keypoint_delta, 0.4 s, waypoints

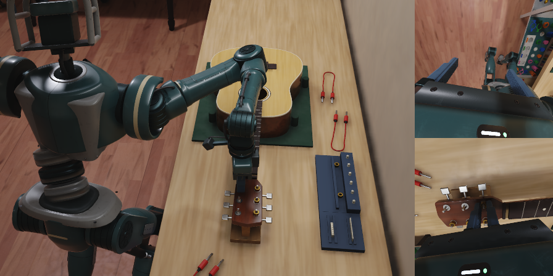R 65 1009 995, 0 100 0, -1 0 100, 13. L -590 775 1560, 0 100 0, 96 0 -28, 110. Base. Camera 1119, -2 65 76, 100 2 0

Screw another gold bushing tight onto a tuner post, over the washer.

R500500500500500485500500515 B500500500
